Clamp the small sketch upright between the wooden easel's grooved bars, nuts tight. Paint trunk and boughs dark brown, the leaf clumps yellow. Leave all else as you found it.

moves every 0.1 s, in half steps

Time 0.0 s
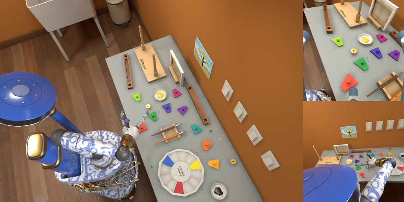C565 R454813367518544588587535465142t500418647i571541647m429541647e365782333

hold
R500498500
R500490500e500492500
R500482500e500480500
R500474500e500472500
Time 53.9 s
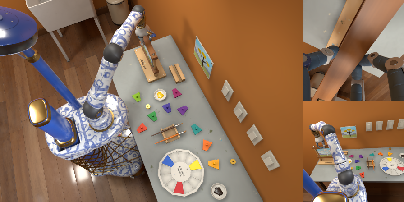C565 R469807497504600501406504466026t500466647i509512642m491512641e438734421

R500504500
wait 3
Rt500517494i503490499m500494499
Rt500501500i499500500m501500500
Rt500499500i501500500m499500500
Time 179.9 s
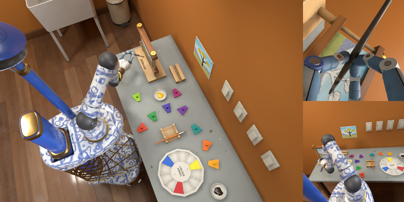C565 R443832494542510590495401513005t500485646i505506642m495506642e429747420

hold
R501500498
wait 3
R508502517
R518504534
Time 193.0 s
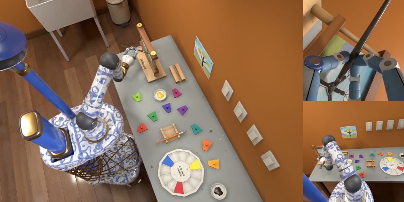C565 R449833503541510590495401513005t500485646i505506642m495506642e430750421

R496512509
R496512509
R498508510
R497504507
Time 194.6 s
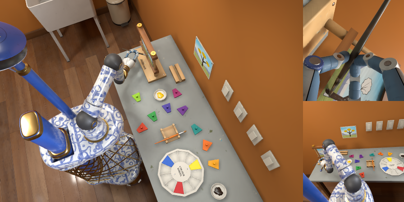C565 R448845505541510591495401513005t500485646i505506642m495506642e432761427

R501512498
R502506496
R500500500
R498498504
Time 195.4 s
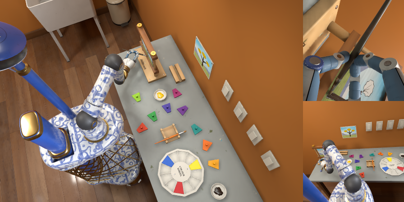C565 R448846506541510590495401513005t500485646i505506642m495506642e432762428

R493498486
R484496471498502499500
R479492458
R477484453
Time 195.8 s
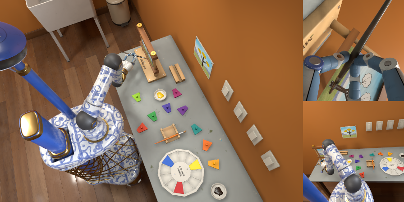C565 R445845499542511590495401514005t500485646i505506642m495506642e431760427

R482462452
R487436457
R491418461
R495410463
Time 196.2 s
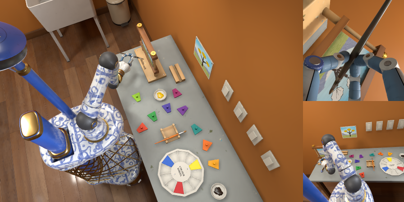C565 R442831489542511590495401514005t500485646i505506642m495506642e429748420

R495406463503500499500
R494408464
R493408466
R495414467
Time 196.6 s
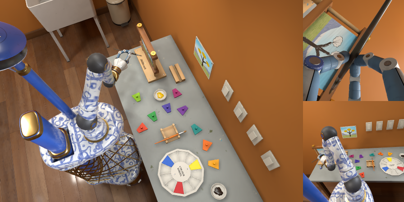C565 R441811481542510590495401513005t500485646i505506642m495506642e422729405

R496446479
hold
hold
R502500501
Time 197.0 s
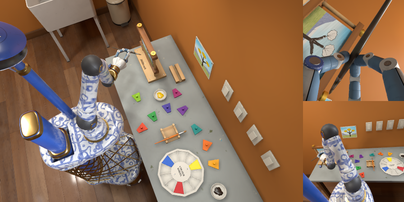C565 R440806480542510590494401513005t500485646i505506642m495506642e417723398

R503500497497502501500
R516510485488504503500
R532522468473508506500
R551536446457510507500
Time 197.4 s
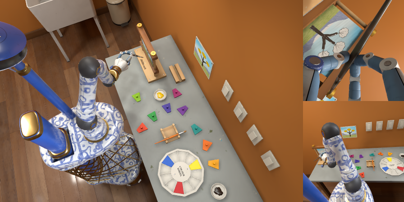C565 R446810475545523586498404527005t500485646i505506642m495506642e416720394

R561546429446512508500
R565548415442510507500
R562546412443506505500
R557542407446502504500
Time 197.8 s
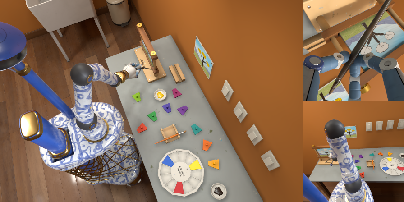C565 R459822456548557566504423564005t500485646i505506642m495506642e411715382

R554542404448500503500
R552540403450496504500
R552540403453496507500
R552538398455496508500
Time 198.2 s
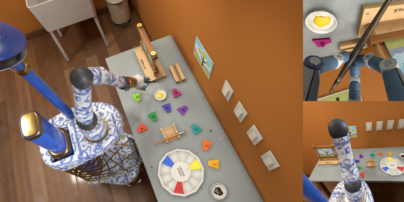C565 R471831434544579543504451587005t500485646i505506642m495506642e411714377

R552538398457494509500
R550538398458490512500
R551538396459488514500
R551536396459488514500
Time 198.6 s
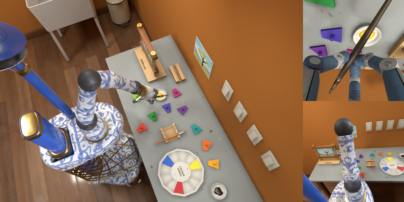C565 R481840410534592519499480598005t500485646i505506642m495506642e419715374

R551534396460484515500
R550534398461480518500
R549534395463478519500e561530497
R549532397466474522500e562536493
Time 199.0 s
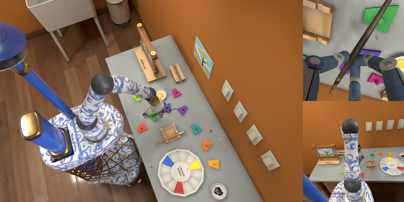C565 R492848387520598497485506599005t500485646i505506642m495506642e432721372

R547530401468472523500
R540526417474476519500
R529520441481482513500
R516512465490490508500
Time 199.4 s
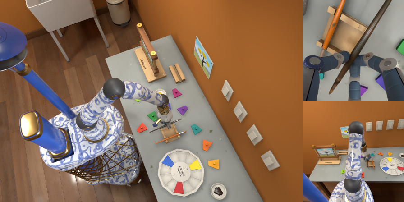C565 R498852371509598483468519593005t500485646i505506642m495506642e443728369

R507506484494494504500
hold
R500500500
hold
hold
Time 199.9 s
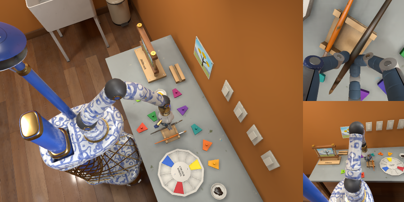C565 R499853369507598481466520592005t500485646i505506642m495506642e445729369

hold
hold
hold
R499500502
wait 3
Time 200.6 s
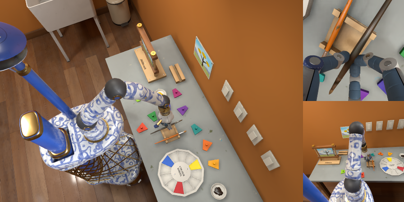C565 R499853369507598481466520592005t500485646i505506642m495506642e445729369

R502522501498502504500
R504546502497504507500
R504552502
R502544501499502502500
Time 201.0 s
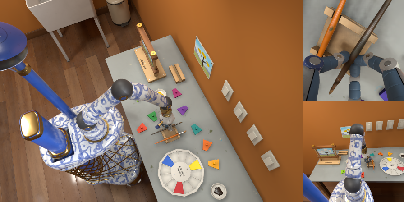C565 R500862370503598479467521592005t500485646i505506642m495506642e450735371

R500532500
R500522500
R498510499
R500502500
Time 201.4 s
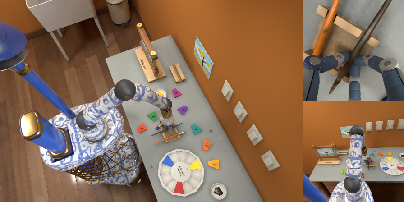C565 R500866370503598479467521592005t500485646i505506642m495506642e453738372

hold
hold
Rt500516492i487490491m513490491
Rt500506497i495497497m505496497
Rt500499500i501500500m499500500
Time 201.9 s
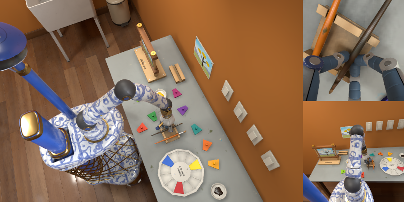C565 R500866370503598479467521592006t500484646i506506643m494506643e453738372

Rt500499500i501500500m499500500
Rt500499500i502501500m499501500
Rt500499499m498501499
Rt500498499i502501499
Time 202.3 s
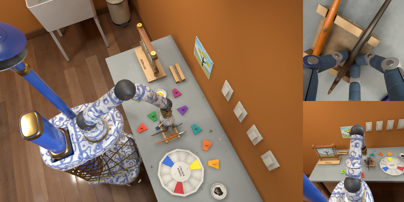C565 R500866370503598479467521592011t500482646i508508643m492508643e453738372

Rt500498499i502501500m498501500
hold
Rt500499500i505501502m495502502
Rt500499501i507502503m493502503
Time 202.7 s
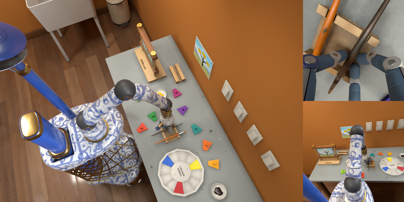C565 R500866370503598479467521592016t500480645i511509643m489509644e453738372

Ri507502503m493502503
Ri505502502m494501502
Ri503501501
hold
R500498500t500499500i502500501m497501501
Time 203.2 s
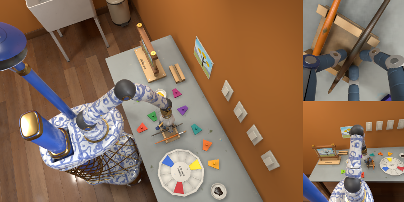C565 R500866370503598479467521592024t500479646i517510646m483510646e453738372

R500492500m497501501
R500482500t500498500i502501500m496501501
R500470500t500499500m498501500
R501458498i501501500
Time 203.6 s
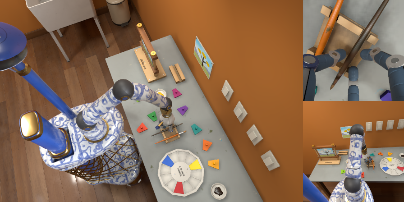C565 R500862370503598479467521592029t500477646i519511646m480511647e451736372

R502444496502500496500
R503440497504498491500
R510460493513492475500
R518484484521488459500
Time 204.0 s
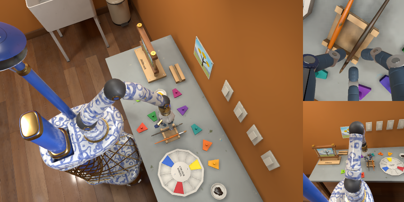C565 R501852369513598484466519592030t500477646i519511646m480512646e443728368

R526494468520488456500
R525496459512492464500
R516502455496502498500
R501508459483508534500
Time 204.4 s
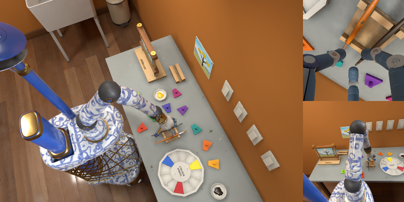C565 R506851361533594492466520592030t500477646i519511646m480512646e440725363

R496510470482510540500
R494508484487506534500
R494504493493502521500
R497502497495502511500
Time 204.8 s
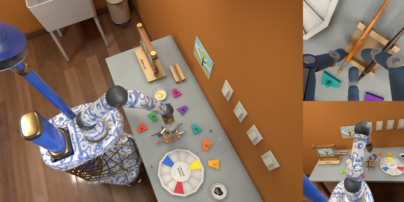C565 R505853357510598482465520592030t500477646i519511646m480512646e446730360

hold
hold
hold
R501524498
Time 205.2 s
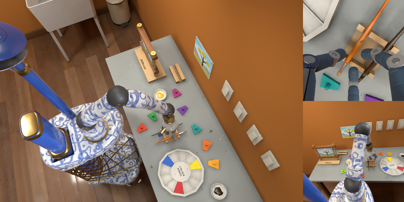C565 R505853356507598480465521591030t500477646i519511646m480512646e447731361

R503548499
R502552501
R499542502
R498530499501500498500
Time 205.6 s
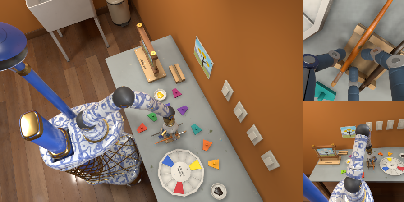C565 R505863356507598480465521591030t500477646i519511646m480512646e453736362

R501520498
R500510500
hold
hold
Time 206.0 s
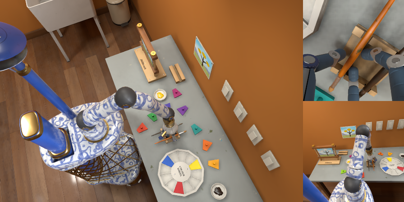C565 R505866356508598481466521592030t500477646i519511646m480512646e454738363

Rt500502500i498499500m502499500
Rt500508500i493496500m507496500
Rt500512500i490494500m510494500
Rt500508500i493496500m508496500
Rt500505497i492495496m507496496
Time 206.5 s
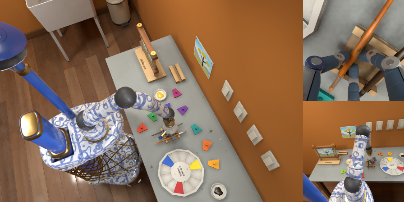C565 R505866356508598481466521592016t500484647i513509647m486508647e454738363

Rt500513491i484489488m515490489
Rt500520487i477485481m522486482
hold
Rt500521488i483487486m518487486
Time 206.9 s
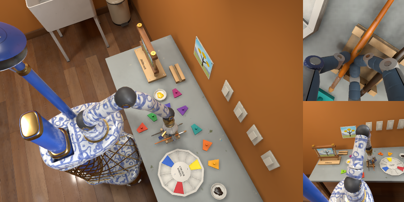C565 R505866356508598481466521592005t500486645i505506642m494506642e454738363

Rt500520489m517487487
hold
R500498500
R500492500
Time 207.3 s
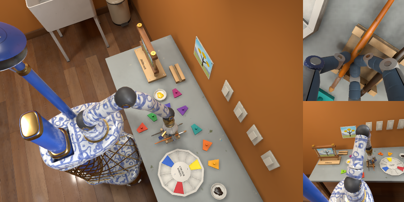C565 R505865356508598481466521592004t500486645i505506642m494506642e454738363

R500482500
R500466500
R500452500
R498436504501504498500
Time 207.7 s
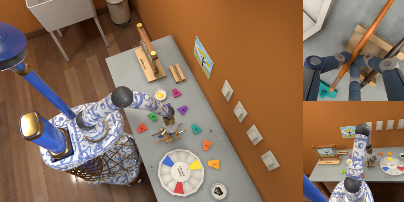C565 R505859356508598481466521592004t500486645i505507642m494506642e450734362

R498430510502510495500
R496446523506526483500
R496466538510542472500
R496478549517550466500
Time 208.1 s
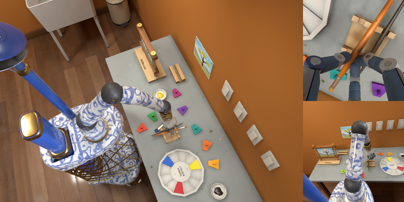C565 R505848360514597482481520596004t500486645i505507642m494506642e441726364

R492484556523552464500
R490486561530548463500
R491486568539542463500
R491486575549532465500
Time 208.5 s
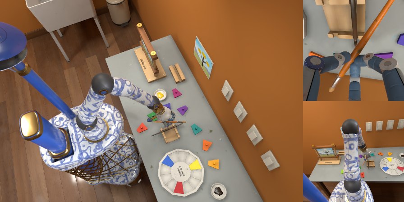C565 R504844373536593492521500598004t500486645i505507642m494506642e431721373

R490488581555522466500
R488490580560516470500
R488492580563512476500
R487494573567510488500
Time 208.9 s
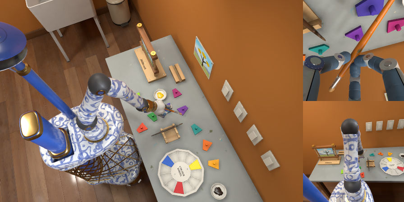C565 R501841393559577525532449580004t500486645i505507642m494506642e430720370

R487494569570510501500
R487494562570512510500e549526460
R487494558570512516500
R487496553568510524500
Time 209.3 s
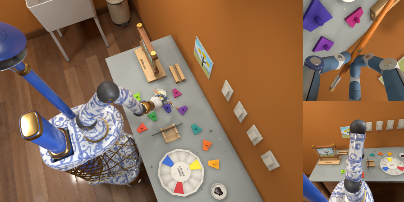C565 R499839407560562551540422548004t500486645i505507642m494506642e439724362

R488496547566510530500
R487496543564510533500
R487496543562508537500
R488496541559506540500
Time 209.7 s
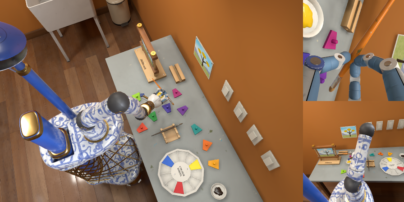C565 R495837419552543574564423499004t500486645i505507642m494506642e449733353

R489498539557504543500
R491498535554504546500
R491500531549504548500
R489500530547502552500
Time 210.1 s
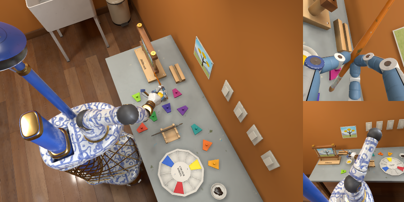C565 R492836427543527586585456471004t500486645i505507642m494506642e457744343

R490500528546502554500e529556465
R492500523537500545500e522548475
R495500515527500532500e516538483
R496500509516500518500e509524489
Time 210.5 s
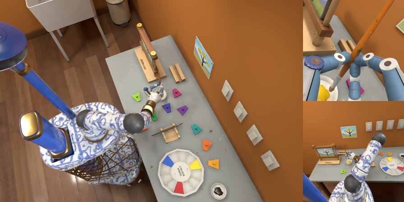C565 R490836432537516592593495464004t500486645i505507642m494506642e462754337

R498500504507500508500
R499500502503500503500
hold
hold
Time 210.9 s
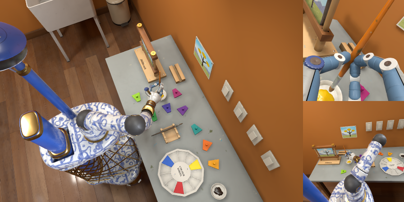C565 R490836433536514592593501464004t500486645i505507642m494506642e463756337

R500516496
R499530493
R498532495
R498526499
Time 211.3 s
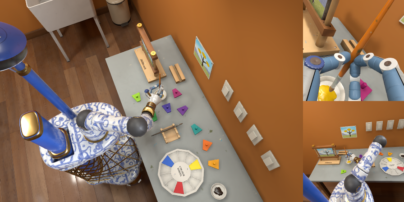C565 R490841432536514592593500464004t500486645i505507642m494506642e465761336

R500516500
hold
hold
hold
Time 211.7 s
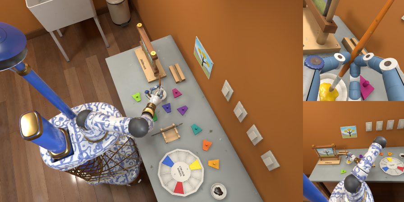C565 R490843432536514592593500464004t500486645i505507642m494506642e466763336

R500502500
R500506500
R499508502
R499510502
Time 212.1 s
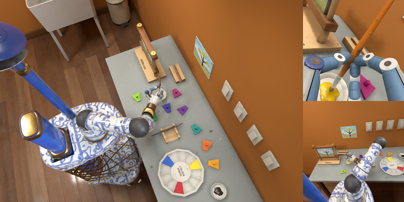C565 R490845432536514592593500464004t500486645i505507642m494506642e467764336

R500510500
R500500500
R501498498
hold
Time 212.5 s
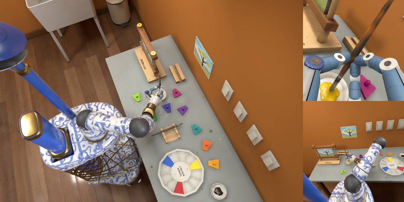C565 R490845432536514592593500464004t500486645i505506642m495506642e467764336

hold
hold
hold
R500490500
R500476500
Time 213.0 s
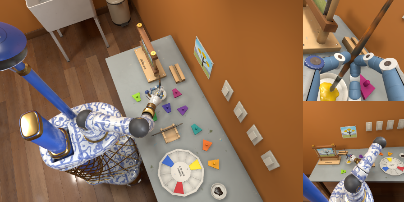C565 R490844432536514592593500463004t500486645i505506642m495506642e466764336

R500458500
R497442501
R491436511499500497500
R479440528496500494500
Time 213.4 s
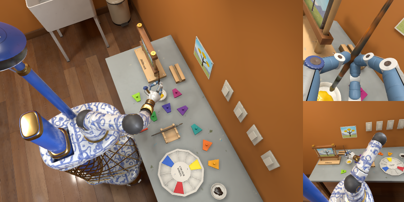C565 R489833433536514592593499463004t500486645i505506642m495506642e461753337

R457464557491498487500
R437488581486496478500
R429498591484494471500
R427498590483492464500
